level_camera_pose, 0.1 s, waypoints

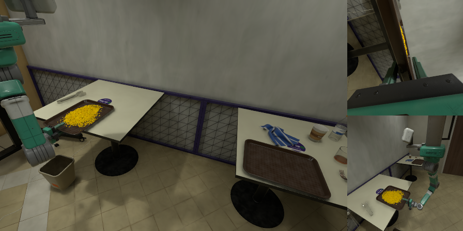R -720 761 974, 35 0 94, 0 -100 0, 38. Base. Camera 1521, 3 54 84, 100 -6 0
R320690494535500594500400500038 B500500500

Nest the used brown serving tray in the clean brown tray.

R320690493535500594501400500000
